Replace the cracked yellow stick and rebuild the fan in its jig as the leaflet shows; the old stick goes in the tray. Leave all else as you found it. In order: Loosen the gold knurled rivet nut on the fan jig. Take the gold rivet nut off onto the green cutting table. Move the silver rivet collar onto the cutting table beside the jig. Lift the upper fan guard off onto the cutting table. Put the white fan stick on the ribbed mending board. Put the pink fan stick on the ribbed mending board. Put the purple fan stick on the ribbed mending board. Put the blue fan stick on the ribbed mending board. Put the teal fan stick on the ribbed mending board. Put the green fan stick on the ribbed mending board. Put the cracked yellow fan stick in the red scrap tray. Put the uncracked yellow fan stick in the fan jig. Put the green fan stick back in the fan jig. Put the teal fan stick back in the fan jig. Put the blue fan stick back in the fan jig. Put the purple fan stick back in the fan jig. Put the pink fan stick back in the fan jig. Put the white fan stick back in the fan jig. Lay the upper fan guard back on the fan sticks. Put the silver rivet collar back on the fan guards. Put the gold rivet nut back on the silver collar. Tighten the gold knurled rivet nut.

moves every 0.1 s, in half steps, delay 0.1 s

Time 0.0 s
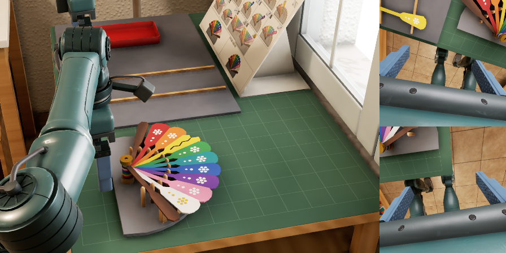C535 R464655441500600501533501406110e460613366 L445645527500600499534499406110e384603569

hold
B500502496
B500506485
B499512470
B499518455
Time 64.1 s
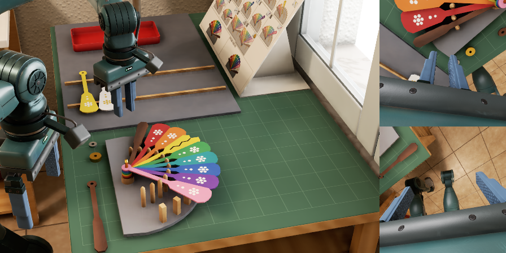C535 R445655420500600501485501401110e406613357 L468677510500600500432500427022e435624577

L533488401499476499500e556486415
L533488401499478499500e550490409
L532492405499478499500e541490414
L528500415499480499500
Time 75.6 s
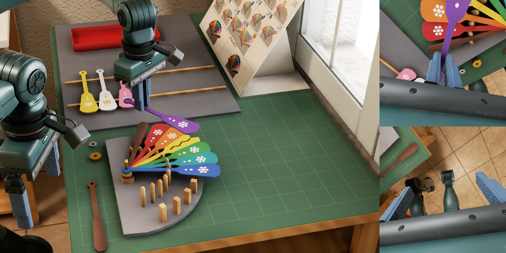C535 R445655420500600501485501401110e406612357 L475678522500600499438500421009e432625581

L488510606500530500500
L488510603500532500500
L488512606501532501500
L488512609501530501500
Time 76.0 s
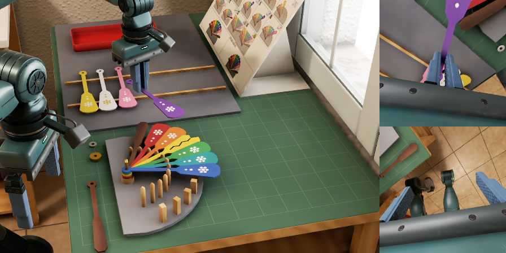C535 R445655420500600501485501401110e406613357 L472681549500600499420500441009e413628596

L488512606501530501500
L488512606500532500500
L488512606500532500500
L489512605503530500500
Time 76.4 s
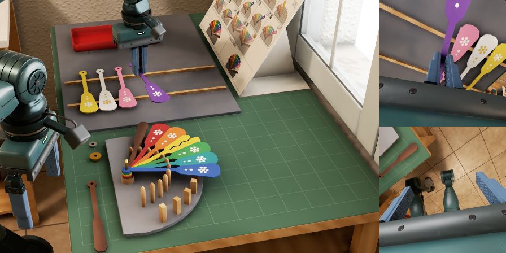C535 R445655420500600501485501401110e406613357 L470684569500600499409499458009e403630601

L491520586503524500500
L493532567500520500500
L496546538500512500500
L497554514
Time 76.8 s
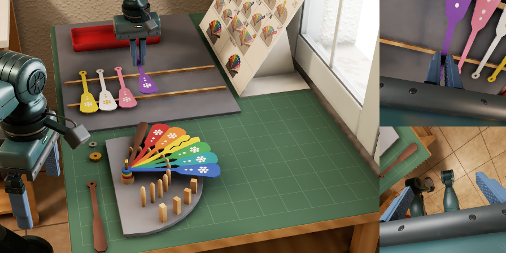C535 R445655420500600501485501401110e406613357 L468691587500600499403500475009e395632604

L499546504
L500528500
L500512500
hold
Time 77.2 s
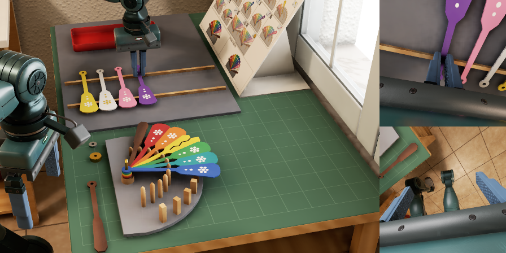C535 R445655420500600501485501401110e406613357 L468697588500600500403500475009e395632604

L499504499
hold
L499504499500500500513
hold
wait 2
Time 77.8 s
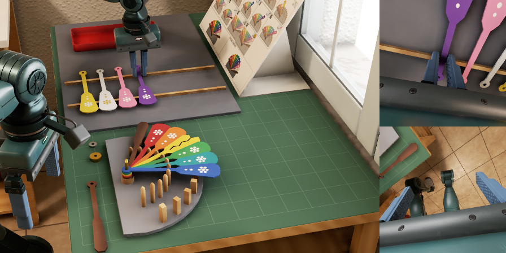C535 R445655420500600501485501401110e406613357 L468697587501600500403501475019e395632604

L496502499
L496488499
L497470497
L503450486500496500500e503490500
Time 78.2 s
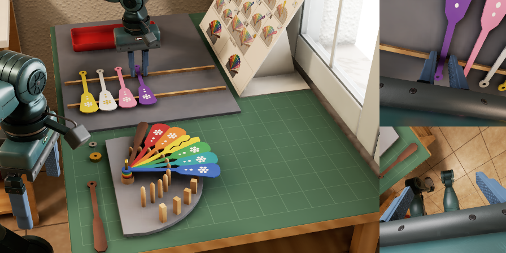C535 R445655420500600501485501401110e406613357 L468695587500600500403500475022e394632604

L504442470500490500500e510488499
L508454446500480500500e521492493
L509476425500472500500e532496490
L512486408500468500500e541494484
